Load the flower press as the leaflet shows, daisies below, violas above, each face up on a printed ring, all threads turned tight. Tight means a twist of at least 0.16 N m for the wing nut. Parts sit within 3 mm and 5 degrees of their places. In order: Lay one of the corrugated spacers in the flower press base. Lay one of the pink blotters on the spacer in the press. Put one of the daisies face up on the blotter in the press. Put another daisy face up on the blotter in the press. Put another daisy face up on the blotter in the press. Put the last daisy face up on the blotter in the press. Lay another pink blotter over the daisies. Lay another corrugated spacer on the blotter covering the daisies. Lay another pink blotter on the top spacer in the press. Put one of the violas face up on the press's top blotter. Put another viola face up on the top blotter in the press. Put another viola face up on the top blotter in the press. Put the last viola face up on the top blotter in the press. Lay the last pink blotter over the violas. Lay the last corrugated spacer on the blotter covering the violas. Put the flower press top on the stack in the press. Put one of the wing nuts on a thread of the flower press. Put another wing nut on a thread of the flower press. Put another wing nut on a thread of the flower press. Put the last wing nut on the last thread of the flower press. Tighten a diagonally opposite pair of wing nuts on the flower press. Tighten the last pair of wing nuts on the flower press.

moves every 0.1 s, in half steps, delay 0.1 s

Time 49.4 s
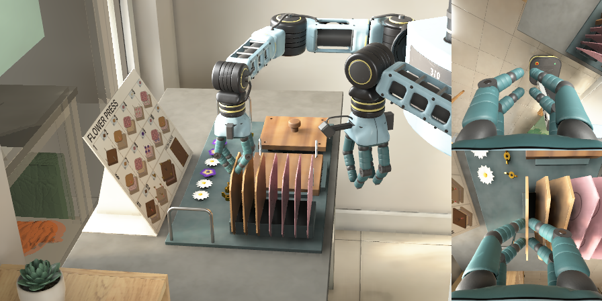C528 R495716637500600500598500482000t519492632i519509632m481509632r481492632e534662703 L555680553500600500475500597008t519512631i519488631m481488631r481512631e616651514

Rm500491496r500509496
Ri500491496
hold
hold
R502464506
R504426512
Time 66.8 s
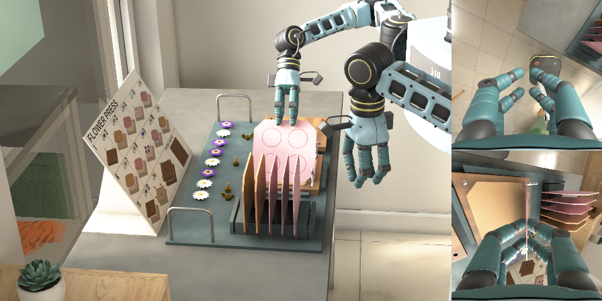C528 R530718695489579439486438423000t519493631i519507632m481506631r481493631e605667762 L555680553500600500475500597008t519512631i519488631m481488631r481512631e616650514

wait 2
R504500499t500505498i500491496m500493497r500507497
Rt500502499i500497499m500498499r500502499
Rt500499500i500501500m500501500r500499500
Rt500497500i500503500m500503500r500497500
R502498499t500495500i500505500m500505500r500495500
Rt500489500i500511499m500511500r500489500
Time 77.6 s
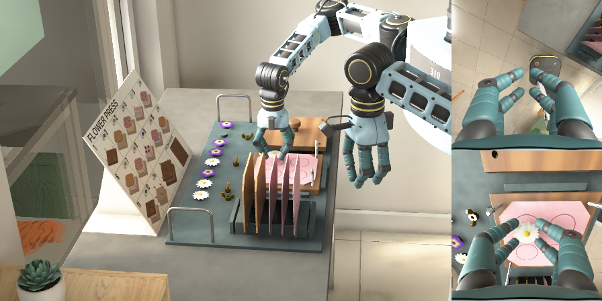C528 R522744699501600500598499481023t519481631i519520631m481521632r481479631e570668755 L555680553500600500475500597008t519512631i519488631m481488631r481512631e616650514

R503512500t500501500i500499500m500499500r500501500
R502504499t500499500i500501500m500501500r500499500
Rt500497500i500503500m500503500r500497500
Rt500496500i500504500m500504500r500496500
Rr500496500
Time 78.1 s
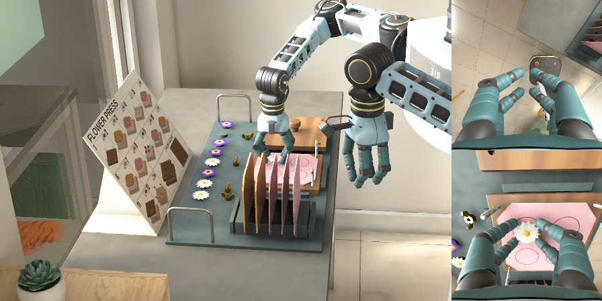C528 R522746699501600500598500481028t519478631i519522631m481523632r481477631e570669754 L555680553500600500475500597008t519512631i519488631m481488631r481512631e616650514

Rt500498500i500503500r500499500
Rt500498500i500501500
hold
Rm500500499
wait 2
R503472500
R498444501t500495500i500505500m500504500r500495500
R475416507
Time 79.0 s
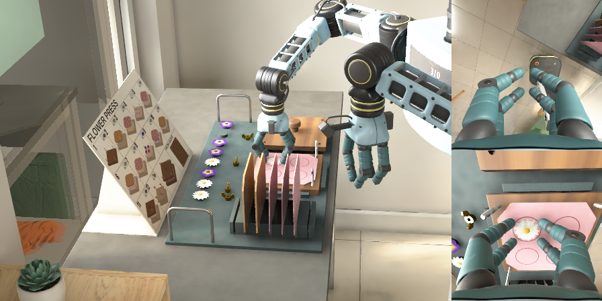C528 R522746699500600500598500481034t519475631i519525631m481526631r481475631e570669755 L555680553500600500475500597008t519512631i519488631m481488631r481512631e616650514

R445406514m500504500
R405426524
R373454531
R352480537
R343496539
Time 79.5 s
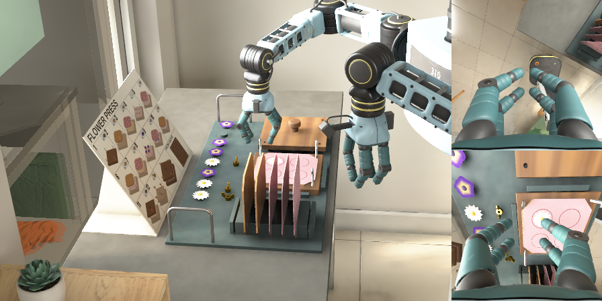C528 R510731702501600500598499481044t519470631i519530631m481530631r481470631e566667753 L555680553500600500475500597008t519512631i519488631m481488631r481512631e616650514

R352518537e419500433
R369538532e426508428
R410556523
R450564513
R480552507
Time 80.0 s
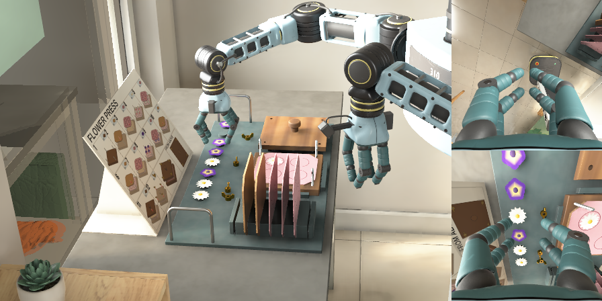C528 R483735709502600499598498482044t519470631i519530631m481530631r481470631e551668740 L555680553500600500475500597008t519512631i519488631m481488631r481512631e616651514

hold
hold
R503504500
hold
hold
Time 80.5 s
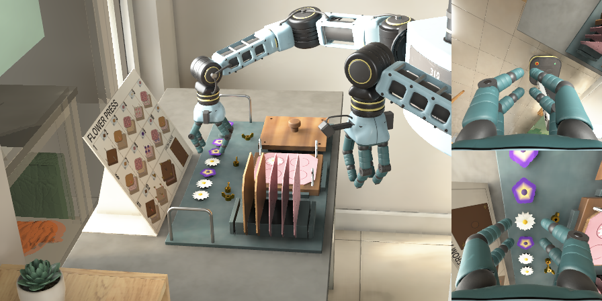C528 R480741709501600500598499481044t519470631i519530631m481530631r481470631e549670738 L555680553500600500475500597008t519512631i519488631m481488631r481512631e616651514

hold
R501518502
R498538501
R497554502
R497556502
R498546501
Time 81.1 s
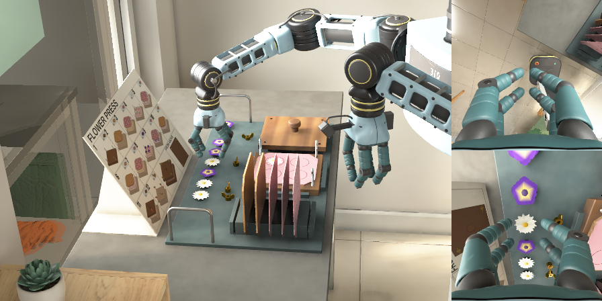C528 R480746710501600500598499481044t519470631i519530631m481530631r481470631e549672737 L555680553500600500475500597008t519512631i519488631m481488631r481512631e616651514

R501530502
hold
hold
hold
R502500499t500505500i500494500m500495500r500505500
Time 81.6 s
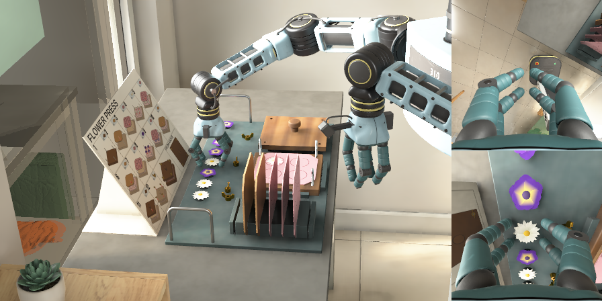C528 R479752710501600500598500481044t519470631i519530631m481530631r481470631e548674736 L555680553500600500475500597008t519512631i519488631m481488631r481512631e616651514

hold
Rt500505500r500505500
Rt500506500i500494500m500495500r500505500
Rt500506500i500494500m500495500r500505500
Rt500506500i500494500m500495500r500505500
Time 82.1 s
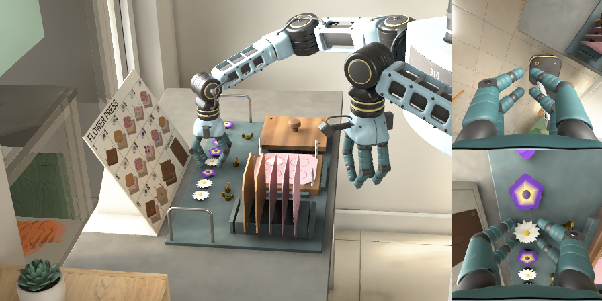C528 R479752710500600500598500481030t519477631i519523631m481524631r481476631e548674735 L555680553500600500475500597008t519512631i519488631m481488631r481512631e616651514

Rt500506500i500494500m500495500r500505500
Rt500502499i500496499m500498500r500502499
Rt500502499i500495498m500497499r500504499
hold
hold
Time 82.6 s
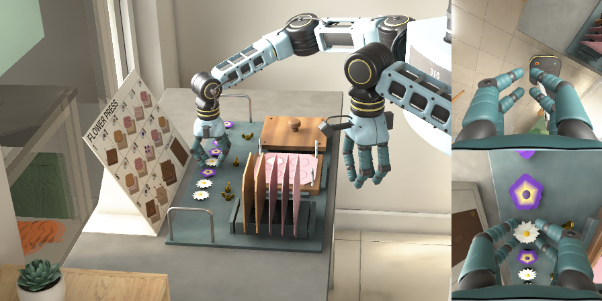C528 R479752710500600500598500481024t519480631i519520632m481522631r481478631e548674735 L555680553500600500475500597008t519512631i519488631m481488631r481512631e616651514

R503468500
R507434500
R524394495
R552378488
R596398477
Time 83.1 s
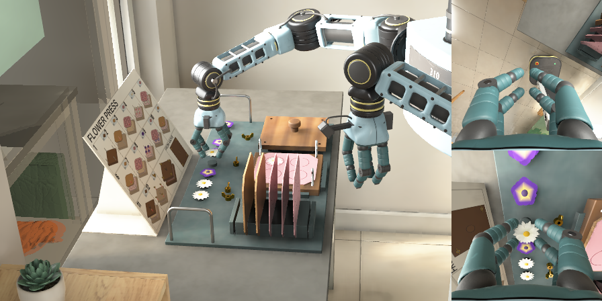C528 R481743709500600500598500481024t519480631i519520631m481522631r481478631e549671738 L555680553500600500475500597008t519512631i519488631m481488631r481512631e616651514

R635432470
R666464464
R678482460
R684490458
R684496458
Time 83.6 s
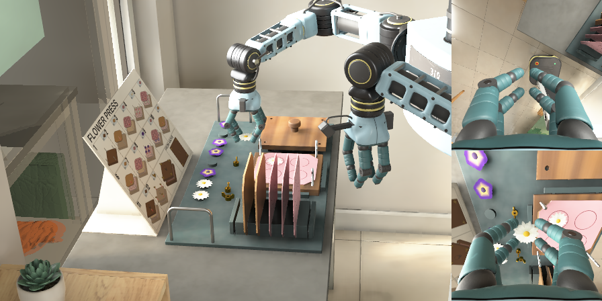C528 R507731703499600501598502481024t519480631i519520631m481522631r481478631e564667751 L555680554500600500475500597008t519512631i519488631m481488631r481512631e616651514

R675510460
R661526463
R615550473
R569564485
R531554494
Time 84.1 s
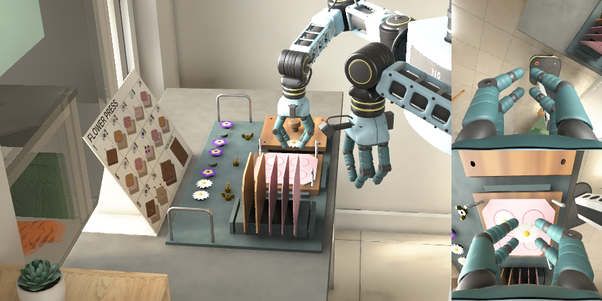C528 R537736696499600501598501481024t519480631i519520631m481522631r481478631e579667758 L555680553500600500475500597008t519512631i519488631m481488631r481512631e616651514

R512534499
hold
hold
hold
hold
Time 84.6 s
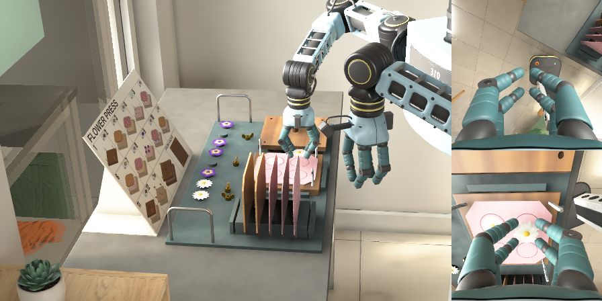C528 R539741696500600500598500481024t519480631i519520631m481522631r481478631e578667758 L555680553500600500475500597008t519512631i519488631m481488631r481512631e616651514

R503514500
R503528500
R503532500
R503524500i500497499m500498499r500503499
Rt500501500i500499500m500499500r500501500
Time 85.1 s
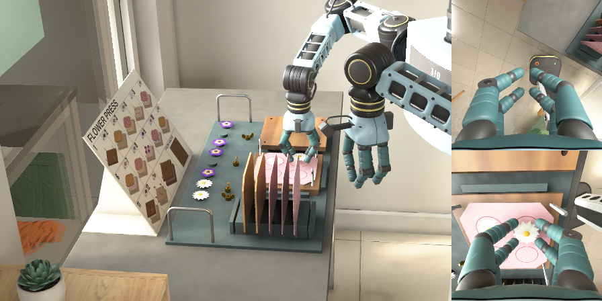C528 R539745696501600500598499481024t519480631i519520631m481522631r481478631e578668758 L555680553500600500475500597008t519512631i519488631m481488631r481512631e616651514

Rt500499500i500501500m500501500r500499500
Rt500496500i500503500m500503500r500497500
Rt500495500i500504500m500504500r500496500
Rr500496500
Rm500501500r500499500
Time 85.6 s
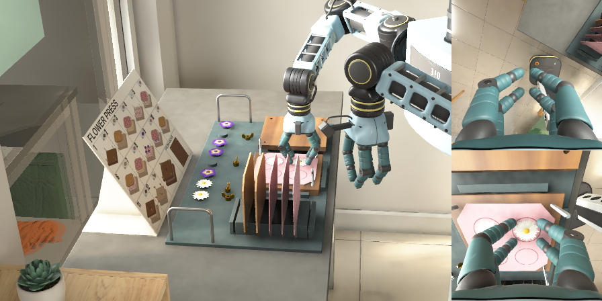C528 R539746696500600500598500481032t519476631i519524631m481525631r481475631e577668758 L555680553500600500475500597008t519512631i519488631m481488631r481512631e616651514

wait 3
R500468500
R494436499t499495500i500505500m500505500r500496500
R463410491
R427408480m500504500
R381430470e413492458 Le498498501
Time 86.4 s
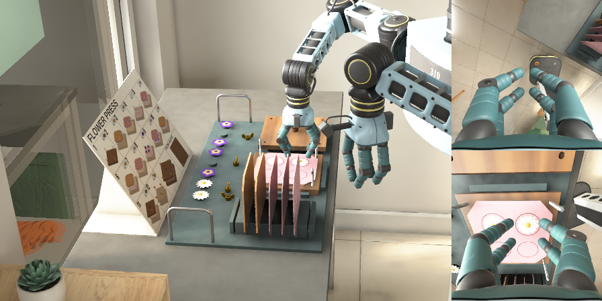C528 R538739696500600500598500481040t518471631i519528632m481528631r481472631e578667758 L555680553500600500475500597008t519512631i519488631m481488631r481512631e616651514

R348458462
R330480458
R323492456
R322496454
R322500454e392500384
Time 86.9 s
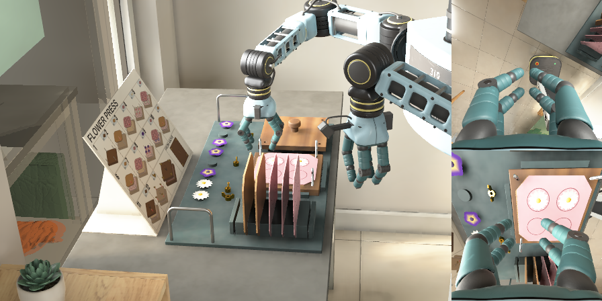C528 R510730689502600500598498481044t518470631i519530631m481530631r481471631e558667747 L555680553500600500475500597008t519512631i519488631m481488631r481512631e616650514

R328514455
R344532460499500506500
R388554472
R438568484
R475556494
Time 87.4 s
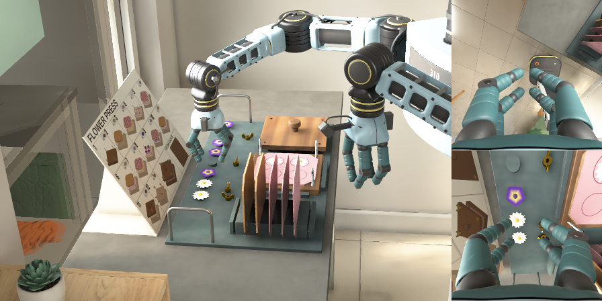C528 R478734681502600500598498481044t518470631i519530631m481530631r481471631e540669724 L555680553500600500475500597008t519512631i519488631m481488631r481512631e616651514

R494534499
hold
hold
hold
hold
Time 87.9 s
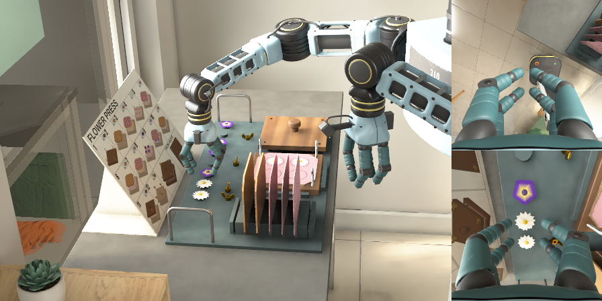C528 R475741680500600500598500482044t518470631i519530631m481530631r481471631e539672720 L555680553500600500475500597008t519512631i519488631m481488631r481512631e616651514

hold
R501520502
R498540501
R498556501
R496556501
R498546501
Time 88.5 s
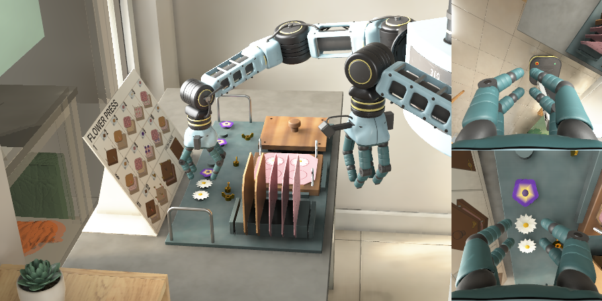C528 R474746680500600500598500482044t518470631i519530631m481530631r481471631e538674719 L555680553500600500475500597008t519512631i519488631m481488631r481512631e616651514

R500530500
hold
hold
hold
Rt500506500i500494500m500495500r500506500
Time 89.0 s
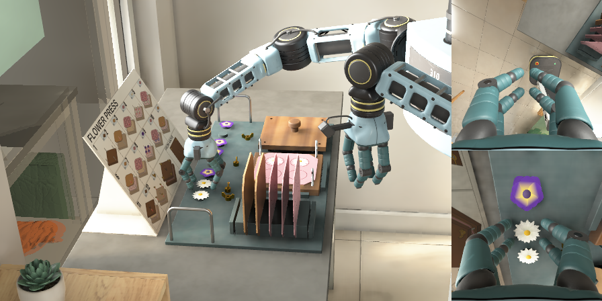C528 R474752680500600500598500482044t518470631i519530631m481530631r481471631e538676717 L555680553500600500475500597008t519512631i519488631m481488631r481512631e616651514

hold
Rt500506500m500495500
Rt500506500i500494500m500495500r500506500
Rt500506500i500494500m500495500r500506500
Rt500506500i500494500m500495500r500506500
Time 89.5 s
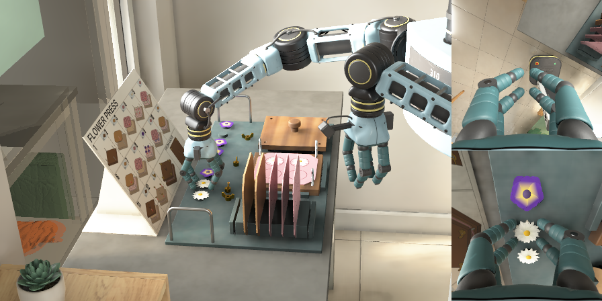C528 R474752680500600500598500482029t518478631i519523632m481524631r481478631e538677717 L555680553500600500475500597008t519512631i519488631m481488631r481512631e616651514

Rt500501499i500499499m500495500r500501499
Rt500503499i500495498m500497499r500504498
hold
hold
R503468500m500497499r500504499
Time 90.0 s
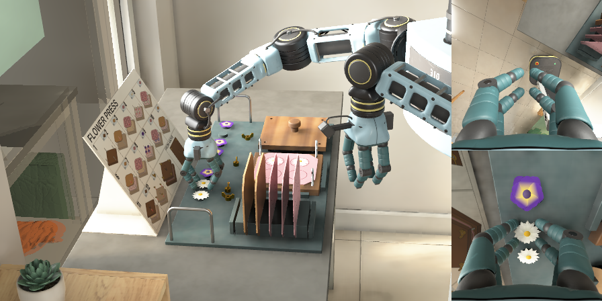C528 R474752680500600500598500482025t518480631i519521631m481522631r481479631e538676717 L555680553500600500475500597008t519512631i519488631m481488631r481512631e616651514

R507432502
R526394501
R556378500
R602398498
R643434500
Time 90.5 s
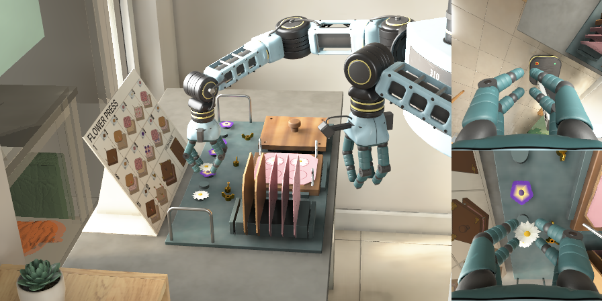C528 R478737680499600500598501481025t518480631i519521631m481522631r481480631e540671723 L555680553500600500475500597008t519512631i519488631m481488631r481512631e616651514

R672466498
R684484498e568484589
R690490496
R690496496
R683510496
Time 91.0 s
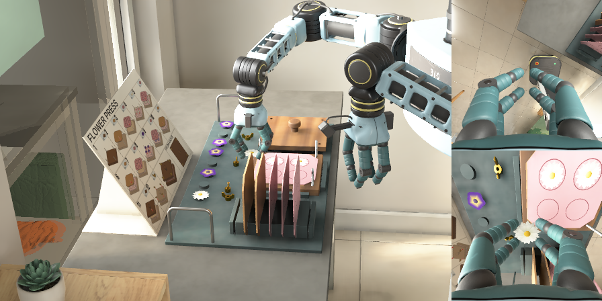C528 R510731680498600500598502481025t518480631i519521631m481522631r481480631e552666741 L555680553500600500475500597008t519512631i519488631m481488631r481512631e616651514

R667528499
R620552499
R572564498
R533556500
hold
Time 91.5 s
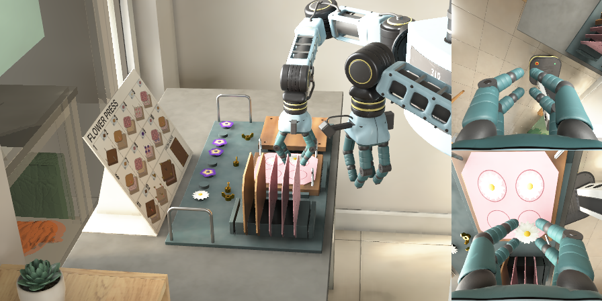C528 R535738679499600500598501481025t518480631i519521631m481522631r481480631e562668749 L555680553500600500475500597008t519512631i519488631m481488631r481512631e616651514

hold
hold
hold
hold
R500516500
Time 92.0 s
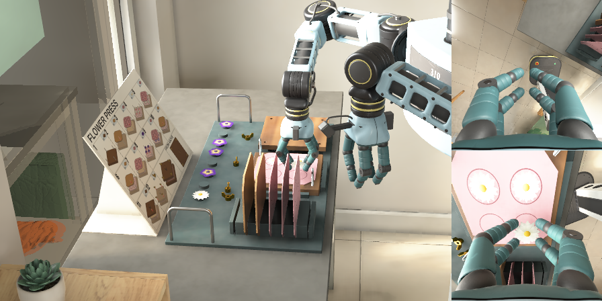C528 R536741679500600500598500481025t518480631i519521631m481522631r481480631e562670749 L555680553500600500475500597008t519512631i519488631m481488631r481512631e616651514

R498530501
R500532500
R501522502t500502499i500497499r500502499
R501510502t500501500i500499500m500499500r500501500
R503504500t500499500i500501500m500501500r500499500
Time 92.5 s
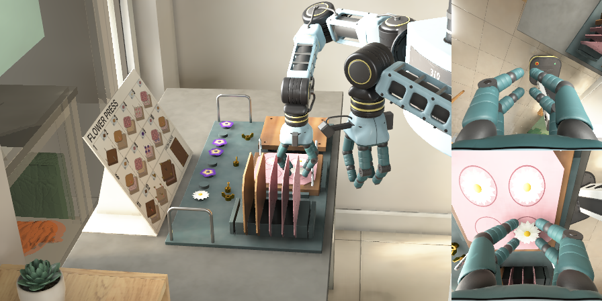C528 R536746679500600500598500482025t518480631i519521631m481522631r481479631e561671749 L555680553500600500475500597008t519512631i519488631m481488631r481512631e616651514

Rt500497500i500503500m500504500r500497500
Rt500496500i500504500m500505500r500496500
Rt500496500
Rt500497500m500500499
Rm500499500
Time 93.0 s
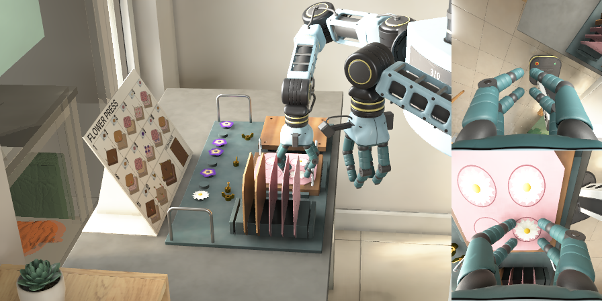C528 R536746679500600500598500481034t518475631i519525631m481527631r481475631e561671749 L555680553500600500475500597008t519512631i519488631m481488631r481512631e616651514

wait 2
R501470502
R494438499t500495500i500504500m500504500r500495500
R465412494
R429406486e469474476
R385428477e444478452
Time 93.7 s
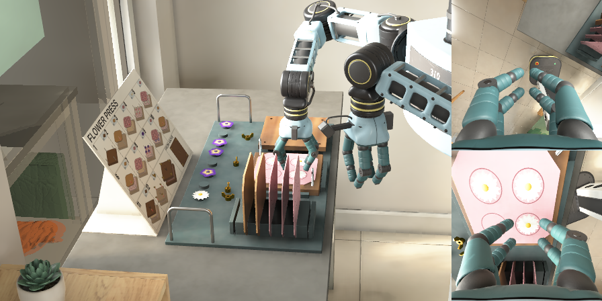C528 R535739679500600500598500481041t518471631i519528631m481528631r481472631e561669749 L555680553500600500475500597008t519512631i519488631m481488631r481512631e616651514

R353456468e425484431
R332482464e417494414
R324492463e417496404
R324496463
R325500465
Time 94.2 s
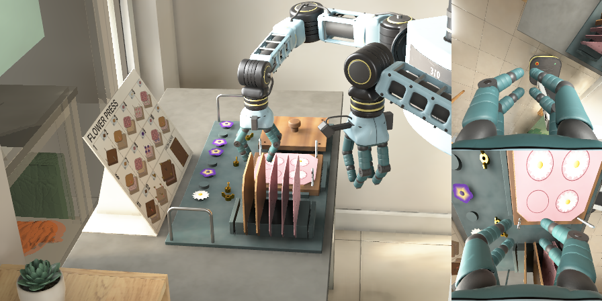C528 R507730674502600500598498482044t518470631i519529631m481530631r481470631e548666737 L555680553500600500475500597008t519512631i519488631m481488631r481512631e616650514

R331514465
R347534468
R393556478
R439568489
R476556498
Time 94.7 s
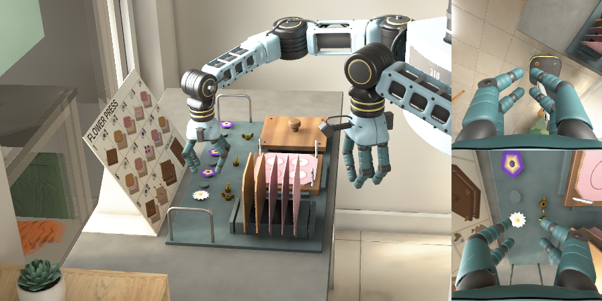C528 R476734667502600500598498482044t518470631i519529631m481530631r481470631e536669713 L555680553500600500475500597008t519512631i519488631m481488631r481512631e616651514

R494534502
hold
hold
hold
hold
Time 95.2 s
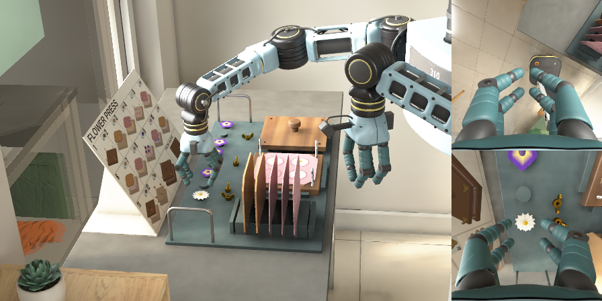C528 R473741667500600500598500482044t518470631i519529631m481530631r481470631e535673709 L555680553500600500475500597008t519512631i519488631m481488631r481512631e616651514

hold
hold
hold
hold
R502498503
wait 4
R500520500
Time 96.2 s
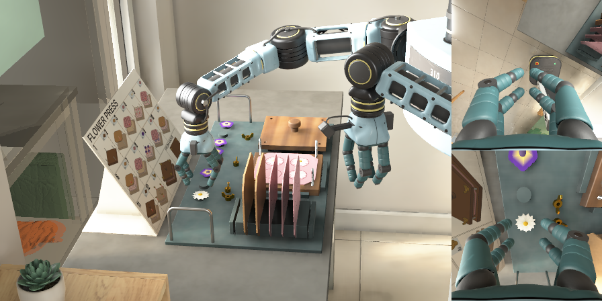C528 R473741667500600500598500481044t518470631i519529631m481530631r481470631e535673710 L555680553500600500475500597008t519512631i519488631m481488631r481512631e616651514

R499540498
R499556498
R500558500
R500544500
R501530502
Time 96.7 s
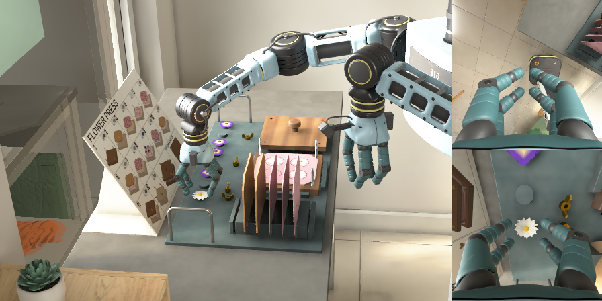C528 R472750666500600500598500481044t518470631i519529631m481530631r481470631e535676707 L555680553500600500475500597008t519512631i519488631m481488631r481512631e616651514

hold
hold
hold
Rt500505500i500495500m500495500r500505500
hold
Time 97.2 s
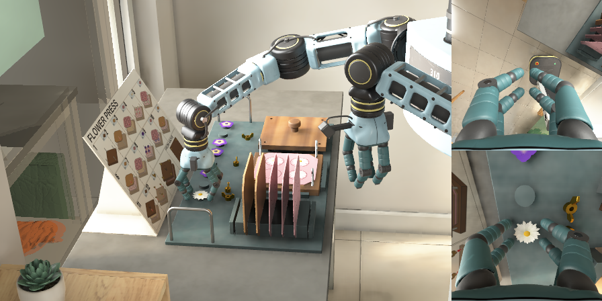C528 R472752666500600500598500482043t518470631i519529631m481530631r481470631e535678706 L555680553500600500475500597008t519512631i519488631m481488631r481512631e616651514

Rt500505500i500495500m500495500r500505500
Rt500506500i500494500m500495500r500505500
Rt500506500i500494500m500495500r500505500
Rt500506500i500494500m500495500r500505500
Rt500501500i500494500m500499500r500502500
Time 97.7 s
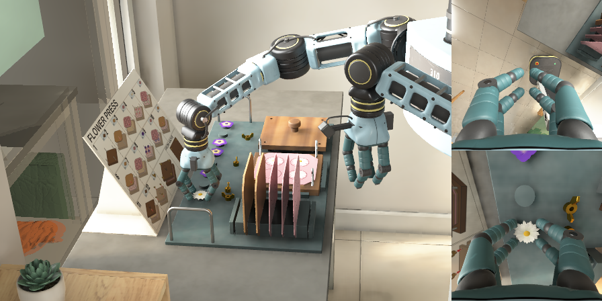C528 R472752666500600500598500482027t518478631i519522631m481523631r481477631e535678706 L555680553500600500475500597008t519512631i519488631m481488631r481512631e616651514

Rt500503499i500496499m500496499r500503499
hold
hold
R503466500t500502499
R507432502
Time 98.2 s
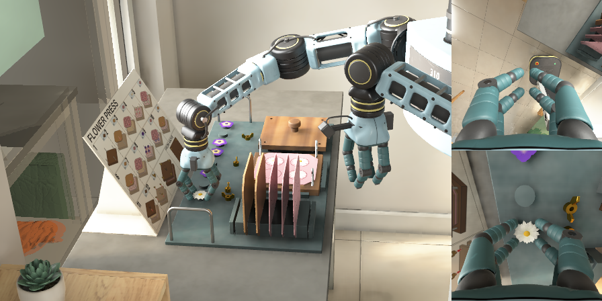C528 R472752666500600500598500482026t518479631i519521632m481522631r481478631e535678706 L555680553500600500475500597008t519512631i519488631m481488631r481512631e616651514

R527392509
R556376520
R602398535
R640434549
R668466559e574476637 Le496500501
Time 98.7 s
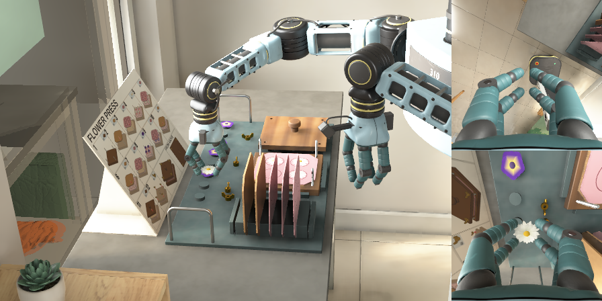C528 R481734669499600500598501481026t518479631i519521631m481522631r481478631e537670718 L555680553500600500475500597008t519512631i519488631m481488631r481512631e616651514

R680484562
R679502560
R665524555
R620550539
R573566523
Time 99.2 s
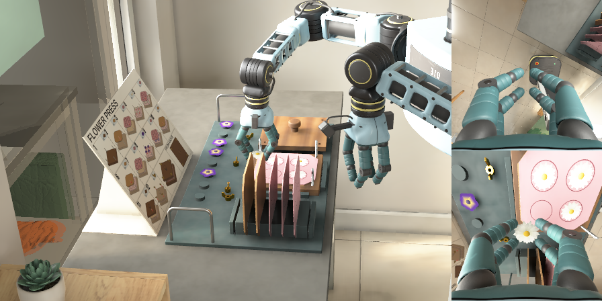C528 R513733681498600500598502481026t518479631i519521631m481522631r481478631e554667743 L555680553500600500475500597008t519512631i519488631m481488631r481512631e616651514

R532556509
hold
hold
hold
hold
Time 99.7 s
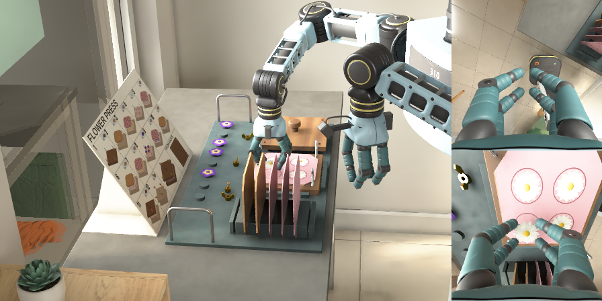C528 R519741682500600500598500481026t518479631i519521631m481522631r481478631e558669746 L555680553500600500475500597008t519512631i519488631m481488631r481512631e616651514

hold
R503516500
R503530500
R503532500
R503524500t500501500i500498499m500497499
